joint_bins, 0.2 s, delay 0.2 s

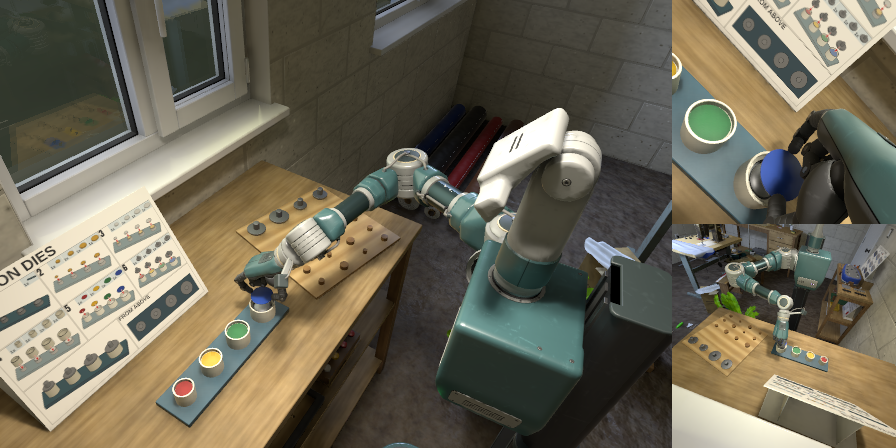R joints 79 41 -90 115 -136 73 -108, 529 -40 72, -1 0 -100, 99 16 -1, 29, tips 16 17 107, 16 77 108, 6 45 64, -10 42 58, -22 41 53. Torso joints 645. Base. Camera 118 525 889, 30 -70 -65, -90 -44 6

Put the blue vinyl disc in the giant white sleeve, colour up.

125 128 126 126 124 125 129 35 128 128 128 128 128 128 128 128 128 128 128 128 128 128 128 128 128 128 128
